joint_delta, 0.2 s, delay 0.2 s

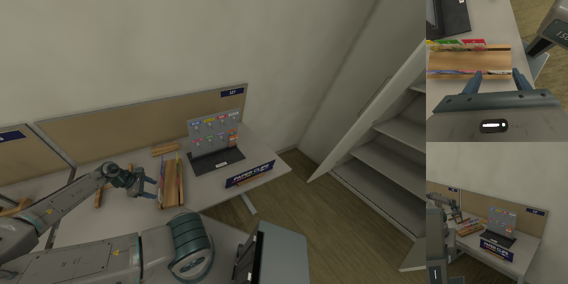R joints -45 68 -77 126 42 59 84, 351 -157 141, -45 -33 -83, -59 81 0, 69. Torso joints 610. Base. Head -69 43. Camera -47 73 787, 26 -69 -68, -94 -35 0

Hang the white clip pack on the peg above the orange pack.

R494523507476498546561500 B500500500 E501500
